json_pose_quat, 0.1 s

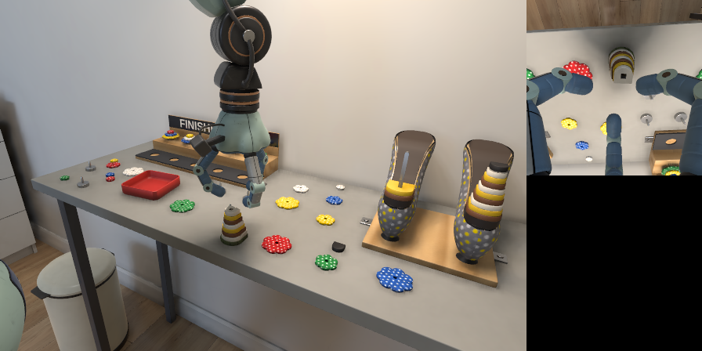R 327 -238 888, 0 1 -100, 56 83 1, 49, tips 0 -32 133, 28 16 133, -28 16 133. Base. Camera -83 -496 1136, 81 42 -40, 47 -88 2
{"arm": {"position": [0.327, -0.238, 0.888], "rotation": [0.000, -0.296, -0.955, -0.006], "gripper": 0.049, "thumb": [0.000, -0.032, 0.133], "index": [0.028, 0.016, 0.133], "middle": [-0.028, 0.016, 0.133]}, "base": [0.000, 0.000, 0.000]}

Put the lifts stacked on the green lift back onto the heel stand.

{"arm": {"position": [0.322, -0.227, 0.881], "rotation": [0.002, -0.275, -0.962, -0.002], "thumb": [0.000, -0.033, 0.133], "index": [0.028, 0.016, 0.132]}}
